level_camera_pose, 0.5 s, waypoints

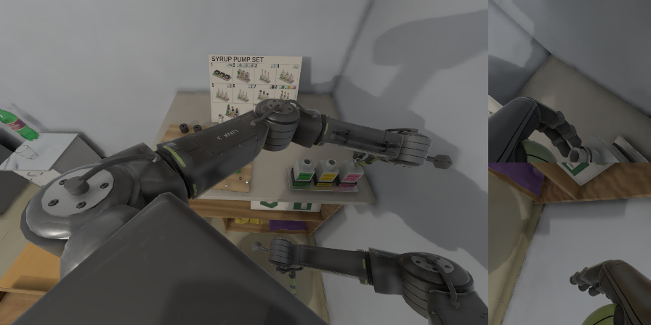R 194 737 52, 23 75 -62, 59 40 70, 96, tips 15 -12 123, 21 106 124, 4 106 125, -13 107 122, -28 104 102. L 386 481 368, -5 99 10, -30 8 -95, 16, tips 14 -32 125, 24 -64 125, 6 -62 126, -10 -43 56, -22 -42 51. Base. Head 37 53. Camera 1423, 0 80 60, 100 0 0
R548684263523575438559540570096t500500500i500500500m500500500r500500500l500500500 L597620342495599510470508405016t500500500i500500500m500500500r500500500l500500500 B500500500 E500500

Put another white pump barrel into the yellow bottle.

L591614345496599509470507405038t501512500i500491500m500488500r500503508l501502507
